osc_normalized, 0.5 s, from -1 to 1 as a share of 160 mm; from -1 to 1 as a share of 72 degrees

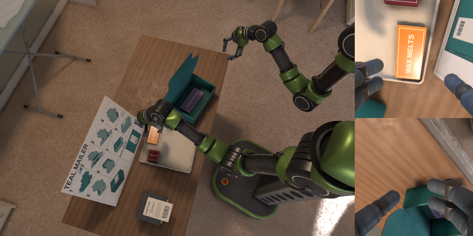R 494 -298 174, 27 26 -93, -91 39 -15, 31, tips 0 -25 145, 12 24 147, -12 24 146. L 629 225 110, 0 0 -100, 94 35 0, 71, tips 0 45 145, 12 -43 147, -12 -43 147. Base. Camera 307 486 1197, 20 -31 -93, -86 -52 -1

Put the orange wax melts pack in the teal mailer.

[0.000, 0.000, 0.000, 0.000, 0.000, 0.000, 0.50, 0.000, 0.000, 0.000, 0.000, 0.000, 0.000, 0.000, 0.000, 0.000, -0.058, -0.018, -0.365, 0.000, 0.000, 0.000, 0.01, 0.000, -0.042, 0.000, 0.000, 0.029, 0.000, 0.000, 0.029, 0.000, 0.000, 0.000, 0.000]
